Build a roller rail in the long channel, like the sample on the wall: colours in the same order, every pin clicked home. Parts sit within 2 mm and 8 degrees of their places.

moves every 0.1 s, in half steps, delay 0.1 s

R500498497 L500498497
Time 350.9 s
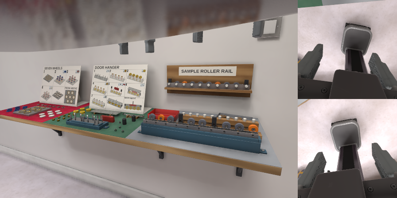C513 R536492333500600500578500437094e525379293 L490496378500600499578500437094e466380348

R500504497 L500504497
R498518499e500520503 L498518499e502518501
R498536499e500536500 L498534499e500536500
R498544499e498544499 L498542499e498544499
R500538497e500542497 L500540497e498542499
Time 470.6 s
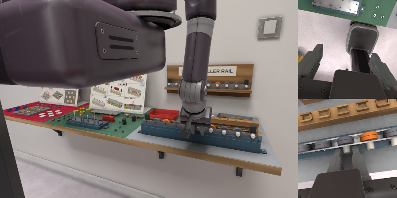C513 R543567395524579557592501460022e533453365 L424506428500600499592500460094e417389392

R498496493
R496492492
R494484485500496497500
R496476483498490493500
R506468492494470482500
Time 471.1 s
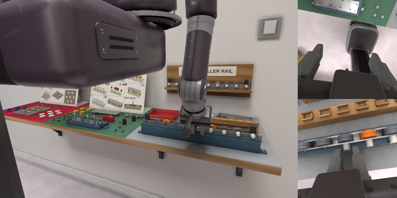C513 R542566393524579557592500461022e533451364 L424506428500600499592500460094e417389392

R521464509492448470500
R537468528489428457500
R545476540487414447500
R546484548488408440500
R545486553490406437500
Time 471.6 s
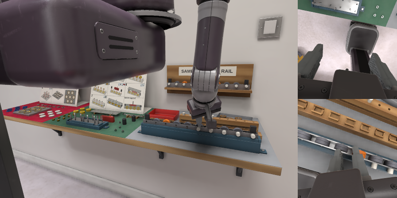C513 R548558397518577561594468513022e538444360 L424506427500600499592500460094e417389392

R542488553493408437500
R540488555496408436500
R538490555498410433500
R535490558502410432500
R529494558504412430500
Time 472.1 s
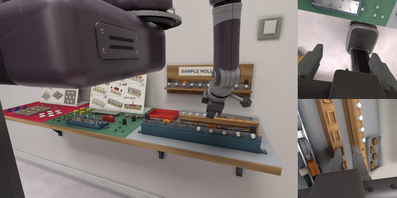C513 R560556413506573568521432570022e543447360 L424506428500600499592500460094e417389392

R528496557506414430500
R525498555509416430500
R522502552512416427500
R519508549515418426500
R513514544516420428500
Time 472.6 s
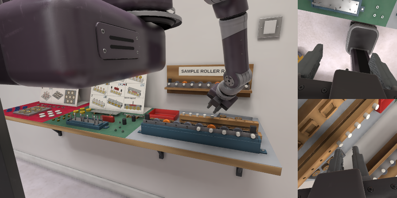C513 R567556428494567574427447543022e546456362 L424506428500600499592500460094e417389392

R507518532517430433500
R502520520516442443500
R496516507514460462500
R496510502508478478500
R497504500
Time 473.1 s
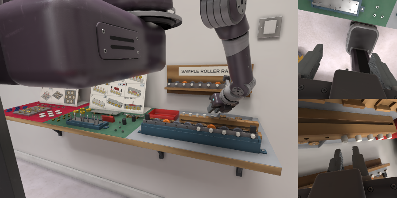C513 R569560436485562577401493487022e547470363 L424506428500600499592500460094e417389392

hold
hold
R498498499500500500500
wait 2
R497506497
R497514497
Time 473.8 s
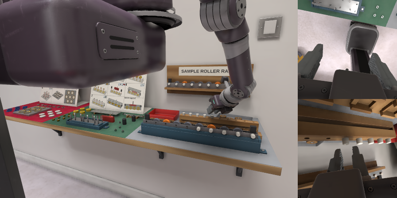C513 R569562436484562577402499481022e547471362 L424506428500600499592500460094e417389392

R498516499
R498512499
R498506499
R498502499501500498478
hold
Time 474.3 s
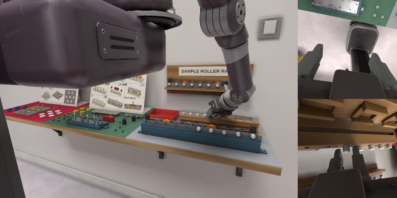C513 R569565436484562577402499481022e547475363 L424506428500600499592500460094e417389392

hold
hold
hold
R498494499
R498488499
R498478499
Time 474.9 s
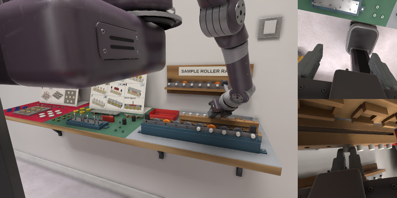C513 R569565436485561578402500481012e546475362 L424506428500600499592500460094e417389392

R498470499
R498460499
R497452497500500503500
R486454483498506509500
R475460471496516517500
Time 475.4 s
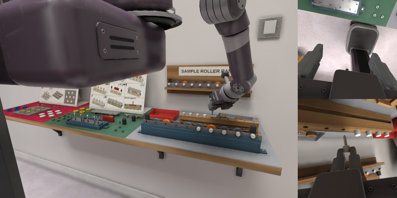C513 R569556436485561578402499482012e546467362 L424506428500600499592500460094e417389392

R467472462492532532500
R463484456489546548500
R464494452484562562500
R467500452484576572500
R467502449484582575500
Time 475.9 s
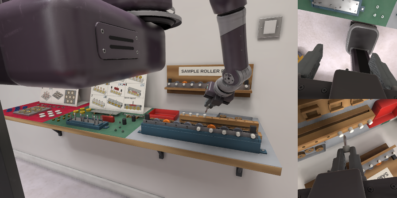C513 R561551424492565576412460524012e542453359 L424506427500600499592500460094e417389392

R464506446488584573500
R460508445491586573500
R458510444494586573500
R457512443495588571500
R454516443498588568500e474492497
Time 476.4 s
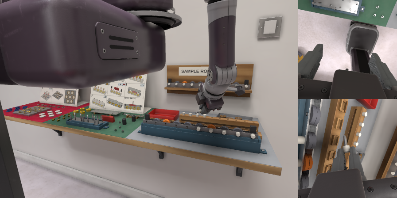C513 R551553410503571570495430571012e538445357 L424506427500600499592500460094e417389392

R451518446500590568500e476498504 Le499498502
R448518446503592565500e485502518 Le498500499
R447522448506592565500
R448524454508592562500
R448530462511592561500
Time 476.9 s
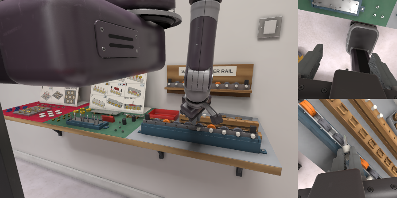C513 R538558396515576563583455534012e533444360 L424506428500600499592500460094e417389392

R455532473514590556500e463534545
R467532486513578547500e467534546
R482528500510562537500 Le499500502
R492520506506540524500
R497510503505522512500
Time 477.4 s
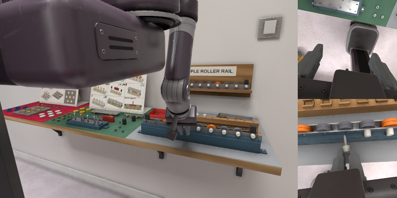C513 R530566392523578558595494470012e523452369 L423506428500600499592500460094e417389392

R500504500
R500500500500502503500
hold
R500498497500500500500
hold
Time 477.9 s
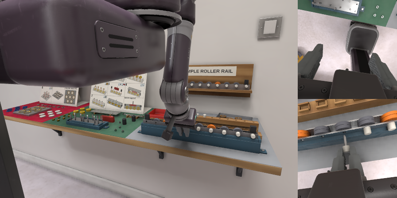C513 R530567392524579556592501460012e522454370 L424506428500600499592500460094e417389392

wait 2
R498498499
R500498500
R502500504
R504500508
R507498514
R509498518
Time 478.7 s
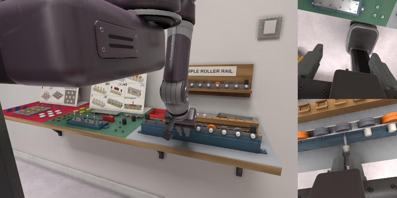C513 R530567393524579557592501460012e522454371 L424506428500600499592500460094e417389392

R510498519
R510498522
R512498526
R511498525
R512498526
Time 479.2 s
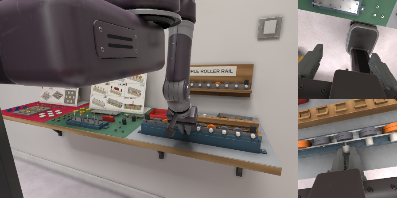C513 R532567397524579556592501460012e522453372 L423506427500600499592500460094e417389392

R512498526
hold
R507498514
R504498508
R502498504
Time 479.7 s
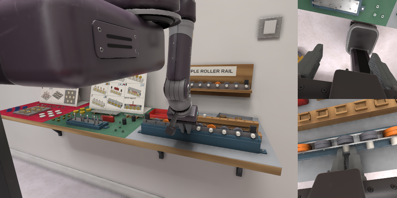C513 R533567399524580556592501460012e523453372 L423506427500600499592500460094e417389392

R500498500
R498498499
hold
R498498499
hold
hold
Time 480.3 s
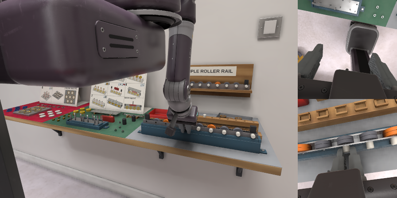C513 R533567399524579556592501460012e522453372 L424506428500600499592500460094e417389392

R498498499501500498510
hold
hold
hold
R499498494
R498494493
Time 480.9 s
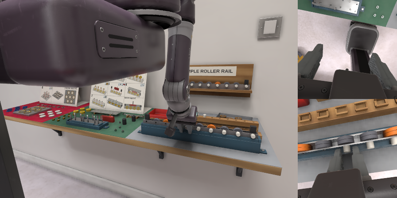C513 R533567399525578557592500460022e522453372 L423506428500600499592500460094e417389392

R495488488500498500500
R493480481498492496500
R503470484496476486500
R518460500491454474500
R533462517488432461500
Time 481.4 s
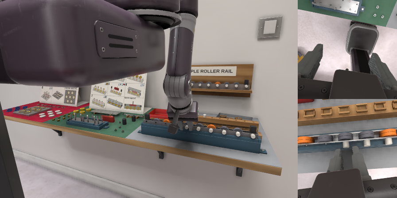C513 R532563396524578558595495468022e523450370 L423506428500600499592500460094e417389392

R544468534489416451500
R548476545489408444500
R549478551490406440500
R549482554493404437500
R545484556496406436500
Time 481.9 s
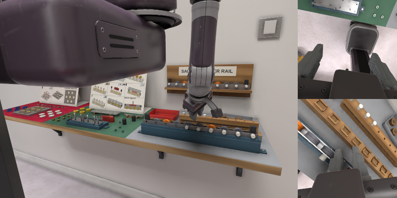C513 R543556406512576564578453540022e534443365 L424506428500600499592500460094e417389392

R542488556499408436500
R541488557503410434500
R538490558505410434500
R534494559510412432500
R531500557512412432500
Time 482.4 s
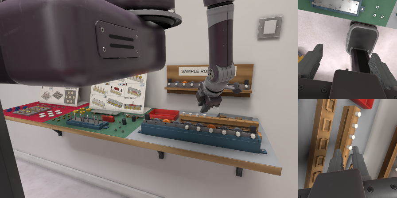C513 R555553423497571570476431569022e540446365 L424506428500600499592500460094e417389392

R526504553515414429500
R521510549518416429500
R517518545521416429500
R510524535522422433500
R502526520524430437500
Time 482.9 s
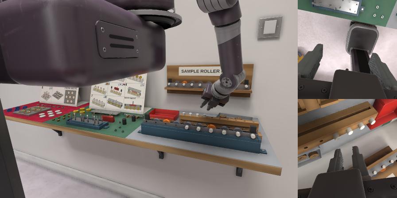C513 R561557437484565574406467508022e545459367 L424506428500600499592500460094e417389392

R496522507520448451500
R494516501514468470500
R496508499507484485500
hold
hold
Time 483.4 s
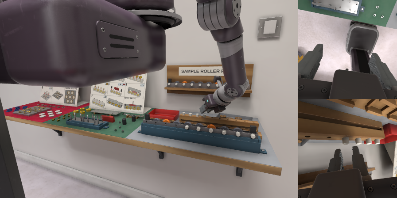C513 R561561439477561576404499472022e545470366 L424506427500600499592500460094e417389392

hold
R497506500
R498514499
R498516499
R497514497
R497508497
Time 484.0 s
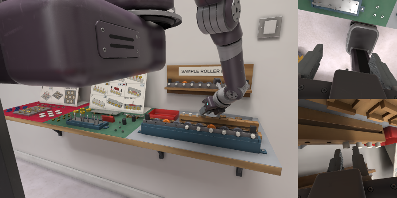C513 R561564439477561576404499472022e545473366 L424506428500600499592500460094e417389392

R498502499500500500478
hold
hold
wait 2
R498494499
R498488499
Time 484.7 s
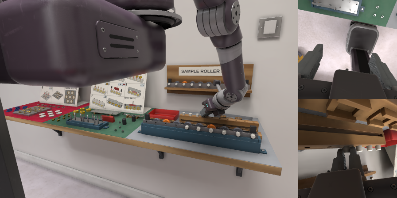C513 R561566439477562575404499472012e545474366 L424506428500600499592500460094e417389392

R498478499
R498470499
R498458499
R495450496502502501500
R484454484498508509500
